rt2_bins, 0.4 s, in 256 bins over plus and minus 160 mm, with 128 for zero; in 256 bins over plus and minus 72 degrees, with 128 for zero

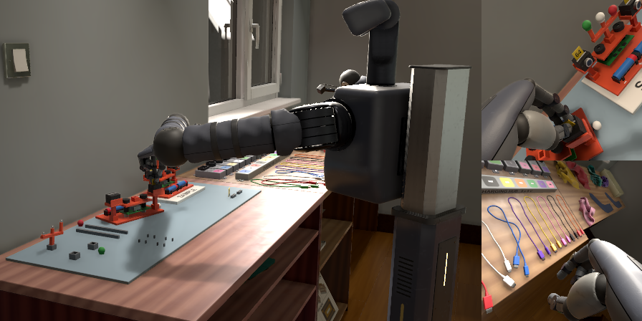R 569 -500 212, -4 -8 -100, 81 -59 1, 13, tips 15 27 124, 15 66 126, 7 44 74, -10 40 66, -22 39 60. L 679 255 111, 10 -1 -100, -99 -11 -10, 0, tips 15 -42 124, 24 -54 125, 6 -53 124, -10 -42 56, -22 -42 51. Base. Camera -817 1217 551, 73 -65 -21, -66 -75 2

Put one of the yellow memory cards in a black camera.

0 128 128 128 128 128 128 223 128 128 128 128 128 128 128 128 128 128 128 128 128 128 128 128 127 135 127 127 128 255 127 137 133 129 124 129 128 124 130 128 128 128 128 128 128 128 128 128
